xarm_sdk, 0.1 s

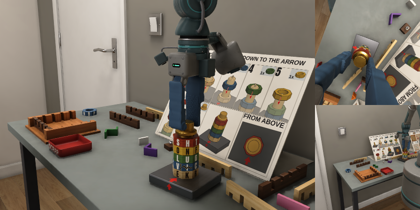R 619 -25 140, -1 -1 -100, 76 65 -1, 42. Base. Camera 421 -676 340, 18 95 -24, 98 -19 0
arm.set_servo_cartesian([618.8, -25.4, 139.5, -179.5, 0.1, 130.8])
arm.set_gripper_position(396)
base.move(0.0, 0.0, 0.0)

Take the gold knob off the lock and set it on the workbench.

arm.set_servo_cartesian([622.5, -32.5, 138.9, -179.9, 0.4, 105.3])
base.move(0.1, 0.2, 0.0)
